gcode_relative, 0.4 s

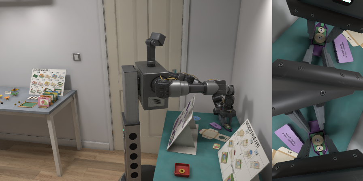R 626 -124 24, 0 1 -100, 100 -5 0, 44. L 628 -80 17, -3 -71 -71, -100 4 0, 27. Base. Camera -317 -1623 942, 14 93 -35, 99 -16 -3

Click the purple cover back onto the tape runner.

T1 G91 G1 X-17.5 Y3.5 Z27.9 A-0.1 B0.0 C3.6 S64.0
T2 G91 G1 X0.0 Y0.0 Z0.0 A0.0 B0.0 C0.0 S0.1
